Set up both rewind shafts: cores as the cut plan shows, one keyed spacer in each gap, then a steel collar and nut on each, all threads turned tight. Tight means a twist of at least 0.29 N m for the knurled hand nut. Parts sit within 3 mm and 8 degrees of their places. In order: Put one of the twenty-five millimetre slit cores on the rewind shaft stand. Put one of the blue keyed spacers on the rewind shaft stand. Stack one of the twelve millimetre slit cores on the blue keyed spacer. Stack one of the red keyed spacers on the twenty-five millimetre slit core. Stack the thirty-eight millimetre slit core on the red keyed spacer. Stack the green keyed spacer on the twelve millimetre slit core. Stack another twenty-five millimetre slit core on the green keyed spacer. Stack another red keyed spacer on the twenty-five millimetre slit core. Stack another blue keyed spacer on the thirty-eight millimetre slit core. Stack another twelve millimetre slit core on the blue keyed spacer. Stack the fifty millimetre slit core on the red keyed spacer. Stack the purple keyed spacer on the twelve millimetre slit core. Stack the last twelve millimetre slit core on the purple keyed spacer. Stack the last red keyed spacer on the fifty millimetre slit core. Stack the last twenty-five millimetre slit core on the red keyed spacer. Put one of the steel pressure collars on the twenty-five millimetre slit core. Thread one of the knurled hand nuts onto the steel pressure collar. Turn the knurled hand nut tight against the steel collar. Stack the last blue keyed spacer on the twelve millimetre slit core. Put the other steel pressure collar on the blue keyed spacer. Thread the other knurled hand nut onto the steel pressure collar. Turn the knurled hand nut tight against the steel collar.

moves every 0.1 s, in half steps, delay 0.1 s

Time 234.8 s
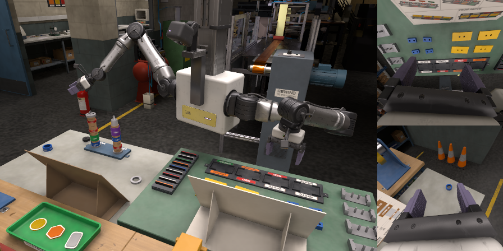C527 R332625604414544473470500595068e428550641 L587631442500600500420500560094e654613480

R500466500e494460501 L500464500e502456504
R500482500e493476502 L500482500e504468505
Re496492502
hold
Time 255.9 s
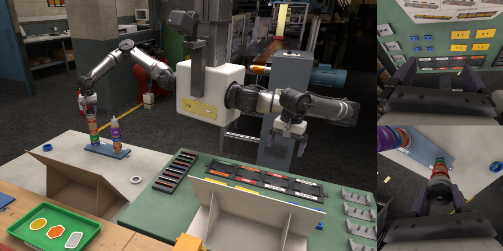C527 R357660603500600500403500476047e410577652 L587624443500600500420500560094e654604481

R498500499500620500500
R497500498500620500500
R497500498500620500500
R497500498499620502500
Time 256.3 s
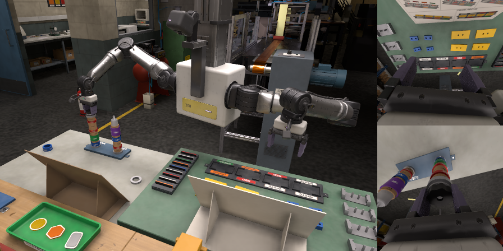C527 R357660603500600500418500557047e409574650 L587624443500600500420500560094e654604481

R497500498499620502500
R496500499499620502500
R496500499499620502500e497486488
R496500499499620502500
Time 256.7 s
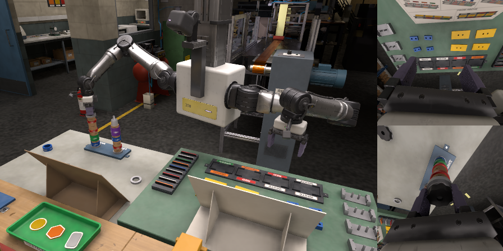C527 R357661602500600500488500599047e409570647 L587624442500600500420500560094e654604481

R496500499499620502500
R494500501499620502500
R494500501500620500500
R494500501500620500500
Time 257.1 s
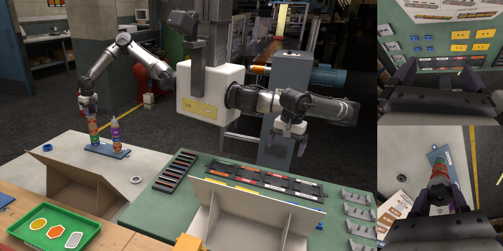C527 R357661602500600500567500575047e408566644 L587624442500600500420500560094e654604481

R496500502502618501500
R496500502502620501500
R496500502500620500500
R498500503500612500510
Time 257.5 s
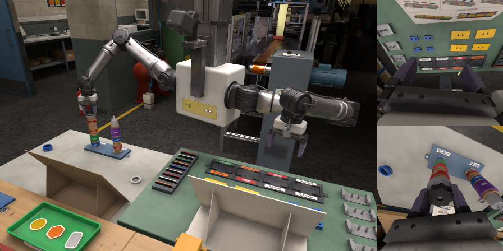C527 R357661602500600500600500500047e407560637 L587624442500600500420500560094e654604481

R498500503502572501500
R499500502502530501500
hold
hold
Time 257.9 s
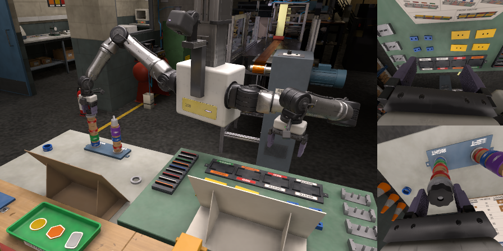C527 R357661602500600500591500458057e406556631 L587624442500600500420500560094e654604481

R500500500
R500500500500492500500
R499500502500454500500
R500500500500410500500e507530542
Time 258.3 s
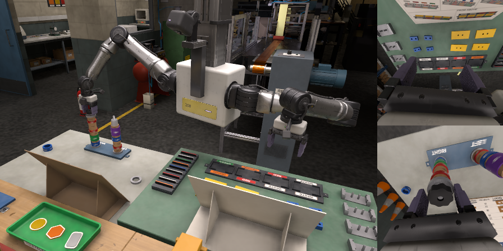C527 R357661602499600500593501462057e406556631 L587624442500600500420500560094e654604481

R500500500500384500500
R500500500500380500500
R500500500500382500500
R500500500500382500500
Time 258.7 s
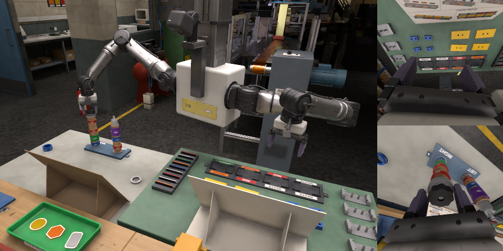C527 R356661602500600500592500540057e407562639 L587624442500600500420500560094e654604481

R502500501502380501500
R500500500502380501500
R500502500500380500500
R500500500500382500500
